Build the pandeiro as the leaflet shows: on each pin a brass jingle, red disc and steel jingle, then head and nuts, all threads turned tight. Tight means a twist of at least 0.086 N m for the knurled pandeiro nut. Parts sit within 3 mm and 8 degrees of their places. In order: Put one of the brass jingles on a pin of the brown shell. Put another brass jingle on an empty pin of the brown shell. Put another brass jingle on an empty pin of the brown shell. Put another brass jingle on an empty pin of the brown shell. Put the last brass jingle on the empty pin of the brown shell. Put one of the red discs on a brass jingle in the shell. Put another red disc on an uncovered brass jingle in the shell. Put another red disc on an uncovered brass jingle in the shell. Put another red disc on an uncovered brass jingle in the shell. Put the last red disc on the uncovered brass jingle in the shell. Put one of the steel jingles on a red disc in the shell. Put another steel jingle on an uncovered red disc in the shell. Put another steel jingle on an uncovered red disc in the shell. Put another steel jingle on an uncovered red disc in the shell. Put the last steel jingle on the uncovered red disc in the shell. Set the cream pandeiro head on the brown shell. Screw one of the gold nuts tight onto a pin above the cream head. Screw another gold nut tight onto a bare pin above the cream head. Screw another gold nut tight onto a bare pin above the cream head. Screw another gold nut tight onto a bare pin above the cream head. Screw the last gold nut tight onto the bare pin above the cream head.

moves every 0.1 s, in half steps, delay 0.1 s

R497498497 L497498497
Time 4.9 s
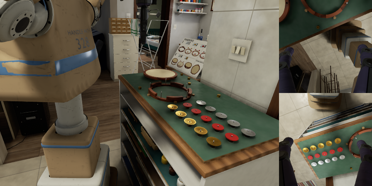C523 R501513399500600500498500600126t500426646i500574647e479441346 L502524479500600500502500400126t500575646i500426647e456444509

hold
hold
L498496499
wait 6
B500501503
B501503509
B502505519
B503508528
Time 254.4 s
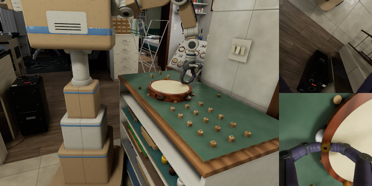C523 R572588489500600500410500457011t500486630i500513630e545468479 L327571563500600500453500412126t500601626i500399629e281479547

R499496498502618499500
R499496496500616500500
R498496499500614500500
R498496499500614500500e490526474
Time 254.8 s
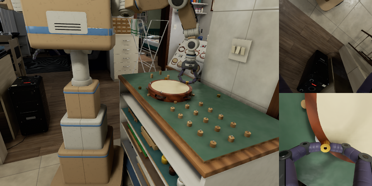C523 R573588489500600500407500537011t500486630i500513630e543472473 L327571563500600500453500412126t500601626i500399629e281479547

R498496499500616500500
R497496497500616500500
R498496499500616500500
R498496499500618500500
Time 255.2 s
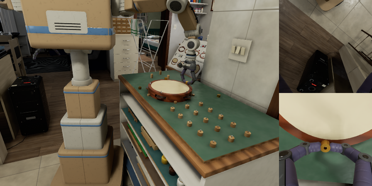C523 R573588489500600500462500593011t500486630i500513630e541477468 L327571563500600500453500412126t500601626i500399629e281478547

R498496499500616500500
R497496497499614498500e489534478
R497496497500616500500
R497496497500618500500
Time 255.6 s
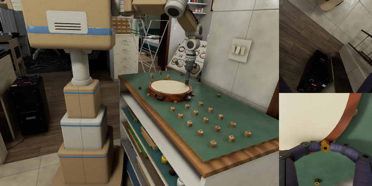C523 R573588489501600500551500586011t500486630i500513630e538485463 L327571563500600500453500412126t500601626i500399629e281479547

R497496497500618500500
R498496499500618500500
R498496499502606499500
R498496499500572500500
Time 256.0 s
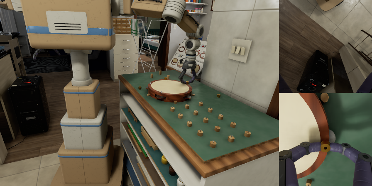C523 R573588489500600500595500531011t500486630i500513630e536489462 L327570563500600500453500412126t500601626i500399629e281479547

R498496499500528500500
hold
hold
R498496499500498500500t500509494i500485491
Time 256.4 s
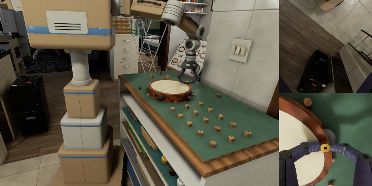C523 R573588489500600500600500499011t500486630i500513630e535491461 L327571563500600500453500412126t500601626i500399629e281479547

R498496499500488500500t500499500i500499500
R498496499500450500500t500498500i500502500
R498496499500410500500t500496500i500504500
R498496499500388500500t500496500i500504500e511474509
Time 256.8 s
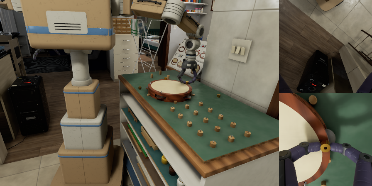C523 R572588489500600500598500521015t500484630i500515631e536490461 L327571563500600500453500412126t500601626i500399629e281479547

R499498498500382500500
R499498498500382500500i500502500
R499496496500384500500
R498496499500382500500
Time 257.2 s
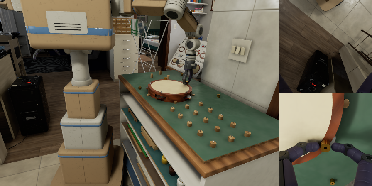C523 R573588489500600500542500591022t500480630i500519631e539482464 L327571563500600500453500412126t500601626i500399629e281479547

R498496499500382500500e508476512
R498496499500382500500
R497498497500384500500
R497498497500386500500
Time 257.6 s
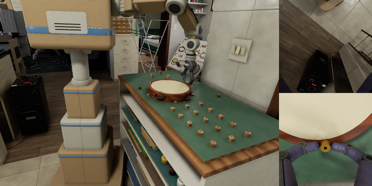C523 R572587489500600500471500596022t500480630i500519631e540478467 L327571563500600500453500412126t500601626i500399629e281479547

R499496498500382500500
R499496498500384500500
R499498498500384500500
R498498499502384499500e509484522
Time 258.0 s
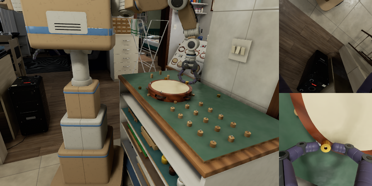C523 R572588489500600500410500544022t500480630i500519631e543473472 L327571563500600500453500412126t500601626i500399629e281479547

R498496499501382498500
R498496499499384498500
R497496497500382500500
R499498498500382500500e508490529
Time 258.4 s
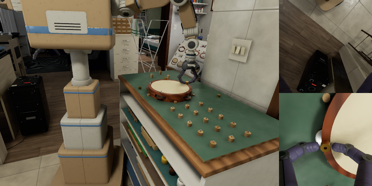C523 R572588489501600500407500464022t500480630i500519631e544469478 L327571563500600500453500412126t500601626i500399629e281478548

R499496498500384500500
R498496499500384500500
R497496497500382500500
R498498499500382500500e505494524
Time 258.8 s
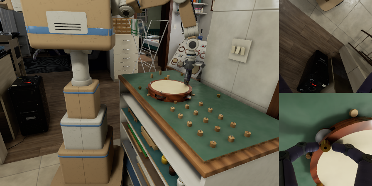C523 R572587489500600500464500407022t500480630i500519631e546466484 L327571563500600500453500412126t500601626i500399629e281479547

R499498498502384499500
R499498496502384499500
R499496496500382500500
R498496499499382498500
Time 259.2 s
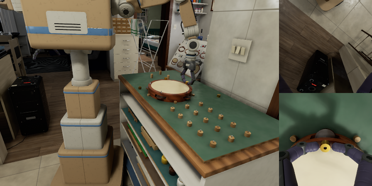C523 R572588489500600500544500410022t500480630i500519631e547466490 L327571563500600500453500412126t500601626i500399629e281479547

R498498499500390500500e504500520
R498498499500428500500
R499496498500470500500
hold
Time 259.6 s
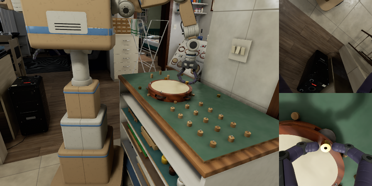C523 R572588489500600500588500453022t500480630i500519631e548465494 L327571563500600500453500412126t500601626i500399629e281479547

hold
R499498496502502499500t500506500i500495500
R499498496502506499500
R499498496500510500500t500505500i500495500
R499496496500520500500t500498500i500494500
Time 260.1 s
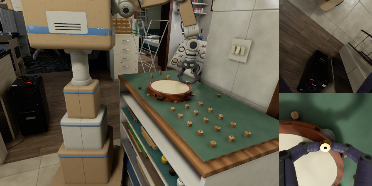C523 R572588489500600500587500451014t500485630i500516631e548465494 L327571563500600500453500412126t500601626i500399629e281479547

R499496498500554500500t500505496i500490494
R499498498500590500500t500512491i500480486
R498498499500610500500t500518488i500475480e495500474
R497496497500614500500
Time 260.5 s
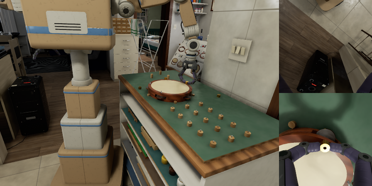C523 R573588489500600500557500418011t500485629i500513630e548466491 L327571563500600500453500412126t500601626i500399629e281479547

R498496499502616499500t500518489i500474481
R497496497502618499500
R498496499500618500500e492506467
R498496499501618502500
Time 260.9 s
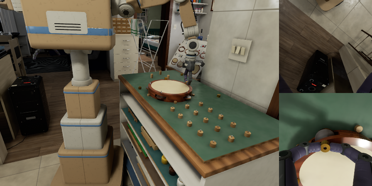C523 R572588489501600501490501401011t500486629i500513630e547466487 L327571563500600500453500412126t500601626i500399629e281479547

R499496498501618502500
R499496496500614500500
R499496496500614500500
R498496499500614500500e490518465
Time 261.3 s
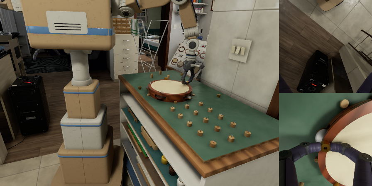C523 R573588489500600500420500440011t500486629i500513630e545468481 L327571563500600500453500412126t500601626i500399629e281479547

R498496499500616500500
R498496499500616500500
R498496499500614500500
R498496499500618500500
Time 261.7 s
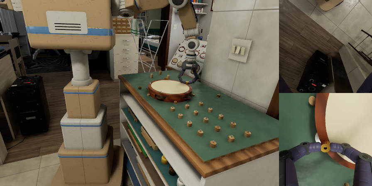C523 R573588489500600500401500516011t500486629i500513630e543471474 L327571563500600500453500412126t500601626i500399629e281479547

R498496499500616500500
R498496499500616500500
R497496497500616500500e488526472
R497496497500616500500
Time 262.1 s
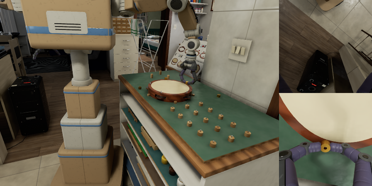C523 R573588489500600500454500589011t500486629i500513630e541477468 L327571563500600500453500412126t500601626i500399629e281478547

R497496497500616500500
R498496499500614500500
R497496497500616500500
R498496499500618500500e484534482
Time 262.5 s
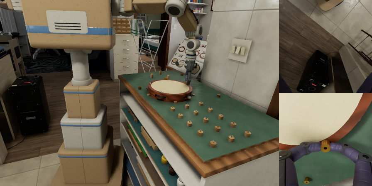C523 R573588489500600500533500594011t500486630i500513631e538482464 L327571563500600500453500412126t500601626i500399629e281478547

R497496497500616500500
R498496499500614500500
R498496499500616500500
R498496499500608500500i500473479
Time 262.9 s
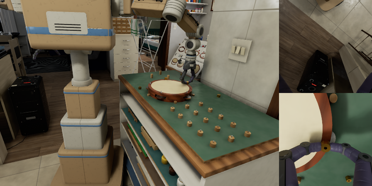C523 R573588489500600500587500549011t500486630i500514631e537488462 L327570563500600500453500412126t500601626i500399629e281479547

R497496497500572500500
R497496497500530500500
hold
hold
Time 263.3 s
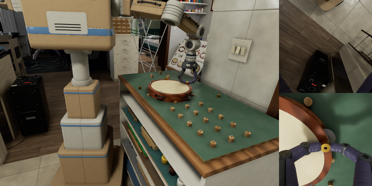C523 R573588489500600500600500499011t500486630i500514631e535491461 L327571563500600500453500412126t500601626i500399629e281479547

R498496499500496500500t500513492i500478486
R498496499500486500500t500505498i500491496
R498496499500450500500t500499500i500501500
R498496499500410500500t500497500i500503500
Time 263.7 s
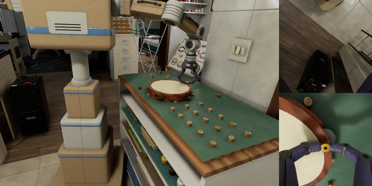C523 R573588489500600500600500502011t500486630i500514631e535491461 L327571563500600500453500412126t500601626i500399629e281479547

R498496499500386500500t500495500i500505500e507472508
R499496498500382500500t500495500i500504499
R499498498500382500500t500497500i500503499
R498498499502380499500t500499500i500501500
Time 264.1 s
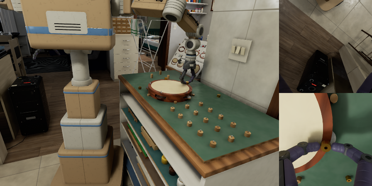C523 R572587489500600500575500566021t500481630i500518631e537486463 L327570563500600500453500412126t500601626i500399629e281479547

R498496499502384499500
R498496499499384498500e508474512
R499496498499384498500
R499498498500382500500
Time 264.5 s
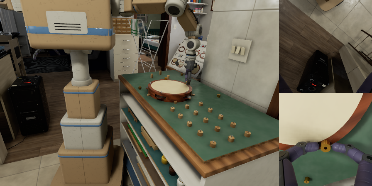C523 R572588489500600500491500600023t500480630i500520631e540479467 L327571563500600500453500412126t500601626i500399629e281479547

R499498496500384500500
R498498499500380500500
R497496497500382500500
R498496499502384499500e509480522
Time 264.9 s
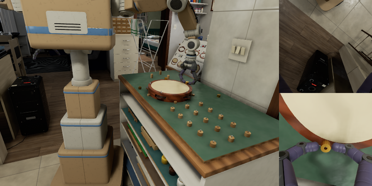C523 R572588489500600500428500569023t500480630i500519631e542474471 L327571563500600500453500412126t500601626i500399629e281479547

R498496499501382498500
R499496498501382498500
R499496496499382498500
R499498498500382500500e508486527
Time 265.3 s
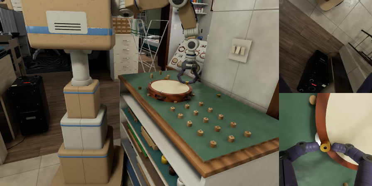C523 R573588489500600501401500484023t500480630i500519631e544469478 L327571563500600500453500412126t500601626i500399629e281479547

R498498499500382500500
R499496496499384498500
R497496497499384498500
R498496499500386500500e505492526
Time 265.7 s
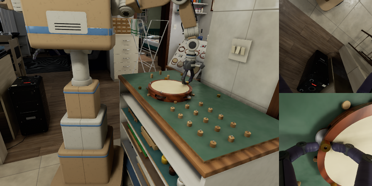C523 R573588489500600500438500422023t500480630i500519631e546467482 L327571563500600500453500412126t500601626i500399629e281479547

R498498499500384500500
R499498498502384499500
R499496496502384499500
R498496499500384500500e505498524
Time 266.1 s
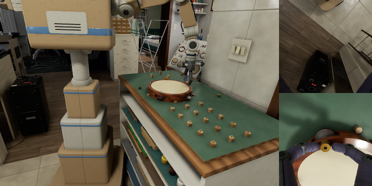C523 R573588489500600500514500401023t500480630i500519631e547466488 L327571563500600500453500412126t500601626i500399629e281479547

R498498499499384498500
R498498499500390500500
R499498496500430500500
R499496498502470499500
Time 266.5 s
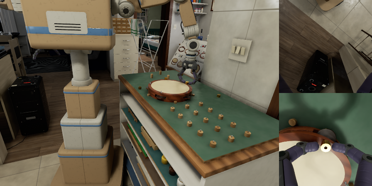C523 R572588489500600500581500442023t500480630i500519631e548465494 L327571563500600500453500412126t500601626i500399629e281479547

hold
hold
R497498497500504500500t500506500i500495500
R497498497498506501500
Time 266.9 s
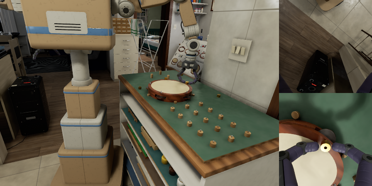C523 R572588489500600501588500453022t500480630i500519631e548465494 L327571563500600500453500412126t500601626i500399629e281479547

R499498496498508501500i500494500
R499496498500518500500t500498500i500494500
R499496498500554500500t500504496i500490494
R498498499500592500500t500512492i500481487
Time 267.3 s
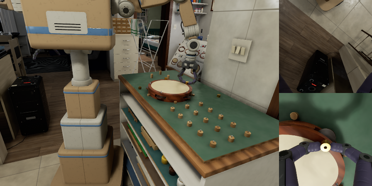C523 R573587489500600500583500444014t500483630i500514632e548465494 L327571563500600500453500412126t500601626i500399629e281479547

R498498499500612500500t500518488i500475480
R497494497499616498500i500476482
R499494496499616498500t500518489i500474481
R498496499500614500500e493502469
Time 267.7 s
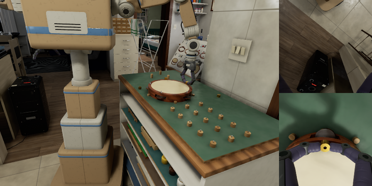C523 R572588489500600500529500404011t500485629i500513630e548466491 L327571563500600500453500412126t500601626i500399629e281479547

R499496498500616500500
R498496499500618500500
R499496496499616498500
R497496497499616498500
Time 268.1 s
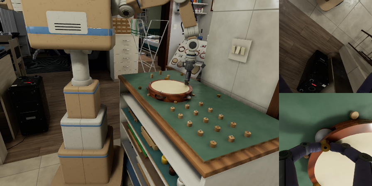C523 R572588489500600500450500413011t500486629i500513631e546467485 L327571563500600500453500412126t500601626i500399629e281479547

R497496497502616499500e489510464
R498496499502616499500
R497496497500614500500
R497496497500616500500
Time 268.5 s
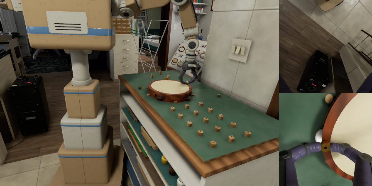C523 R573588489500600500403500477011t500486629i500513631e545469478 L327571563500600500453500412126t500601626i500399629e281479547

R497496497500618500500e488518466
R497496497500618500500
R497496497500616500500
R495496497500614500500
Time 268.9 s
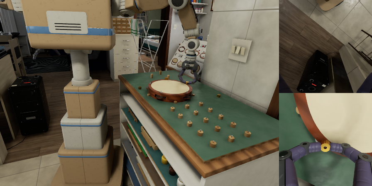C523 R573588489500600500417500556011t500486629i500513631e543473473 L327571563500600500453500412126t500601626i500399629e281479547

R495496497500616500500
R495496497500616500500
R495496497500616500500e488528474
R494496495500616500500
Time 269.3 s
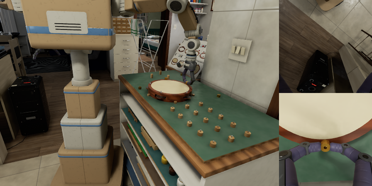C523 R573588489500600500483500599011t500486629i500513631e541477468 L327571563500600500453500412126t500601626i500399629e281479547

R495496497500614500500
R496496495500614500500
R497496497500616500500
R497496497500616500500i500472479
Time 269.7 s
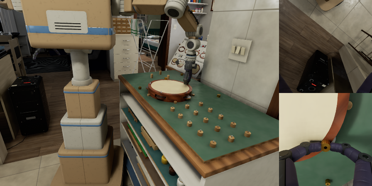C523 R573588489500600500560500580011t500486629i500514631e538483464 L327571563500600500453500412126t500601626i500399629e281478547

R497496497500618500500e487538485
R497496497500608500500
R497496497500570500500
R497496497500528500500
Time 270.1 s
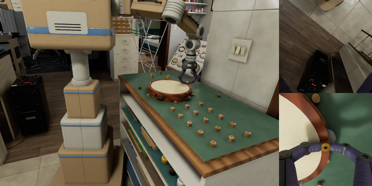C523 R573588489500600500599500511011t500486629i500514631e536490461 L327571563500600500453500412126t500601626i500399629e281479547

hold
hold
R497496497500496500500t500513492i500478485
R497496497500486500500t500505498i500491496
